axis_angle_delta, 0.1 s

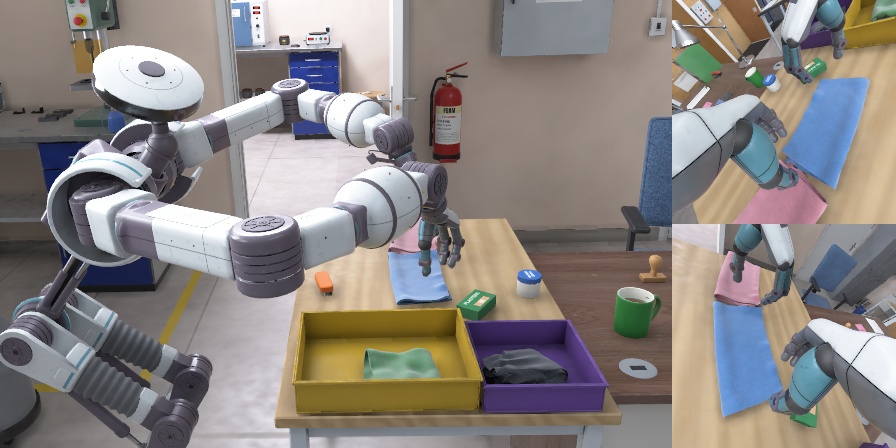R 813 -84 94, -5 -7 -100, 64 77 -8, 64, tips 21 16 153, 29 100 155, 6 100 154. L 796 138 98, -6 6 -100, -79 60 9, 63, tips 21 -16 154, 29 -99 154, 6 -100 155. Base. Camera 621 -1490 757, -3 93 -37, 100 2 -3

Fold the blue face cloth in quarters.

right position: 0.0 0.0 0.0; gripper: 6.4; thumb: 0.0 0.0 0.0; index: 0.0 0.0 0.0; middle: 0.0 0.0 0.0
left position: -0.1 1.3 0.6; rotation: -0.06 -0.20 0.98 6.7; gripper: 6.3; thumb: 0.1 -0.1 0.0; index: 0.0 0.0 0.0; middle: 0.0 -0.1 0.0
base: 0.0 0.0 0.0
